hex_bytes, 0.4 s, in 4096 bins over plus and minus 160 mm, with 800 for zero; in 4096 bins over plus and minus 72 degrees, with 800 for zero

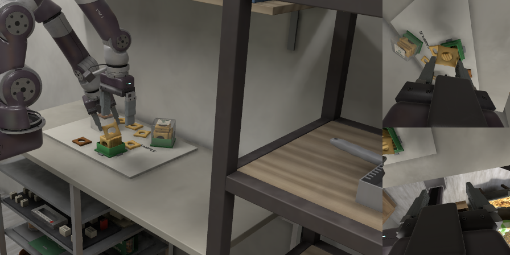R -188 547 1386, 0 100 0, 74 0 -67, 94. L -249 662 1608, 25 92 30, -91 33 -25, 51. Base. Camera 796, 2 38 92, 100 -5 0

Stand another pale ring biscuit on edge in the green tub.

7FF8058018008008000007A9923804910659B9B7B1800800800
